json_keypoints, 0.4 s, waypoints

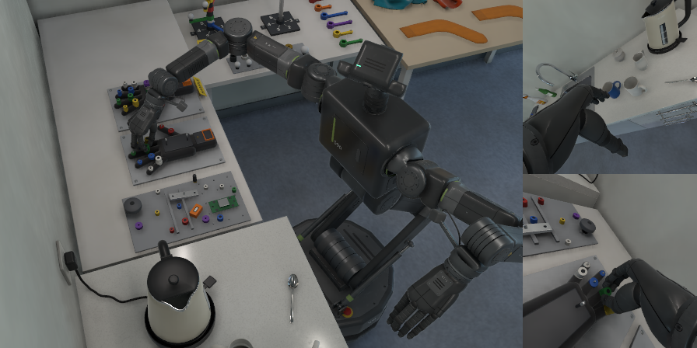R 540 -452 908, 7 2 -100, 96 28 7, 10, tips 16 34 124, 24 59 126, 6 59 125, -10 43 55, -22 42 51. L 351 503 1201, 0 0 -100, -100 0 0, 96, tips 15 12 123, 21 -106 124, 4 -106 125, -13 -107 122, -28 -104 102. Base. Camera 914 705 2250, -37 -50 -78, -83 55 4
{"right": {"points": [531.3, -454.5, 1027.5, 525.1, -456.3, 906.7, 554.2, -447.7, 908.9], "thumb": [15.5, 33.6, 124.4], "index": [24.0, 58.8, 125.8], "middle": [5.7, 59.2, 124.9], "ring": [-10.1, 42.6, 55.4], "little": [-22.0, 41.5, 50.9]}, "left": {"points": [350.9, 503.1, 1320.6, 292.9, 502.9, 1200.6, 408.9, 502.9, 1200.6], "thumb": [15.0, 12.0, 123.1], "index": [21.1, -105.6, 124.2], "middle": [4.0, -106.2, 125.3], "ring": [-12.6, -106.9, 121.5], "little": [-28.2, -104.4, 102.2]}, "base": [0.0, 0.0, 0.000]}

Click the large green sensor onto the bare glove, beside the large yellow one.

{"right": {"points": [531.1, -454.0, 1019.2, 529.5, -454.4, 898.8, 548.6, -448.8, 900.2], "thumb": [19.3, 62.8, 112.3], "index": [20.4, 42.5, 119.6], "middle": [5.8, 46.3, 119.0], "ring": [-10.1, 43.6, 56.4], "little": [-21.5, 41.5, 50.8]}, "left": {"points": [350.7, 503.0, 1320.7, 292.6, 502.9, 1200.7, 408.6, 502.9, 1200.6]}}
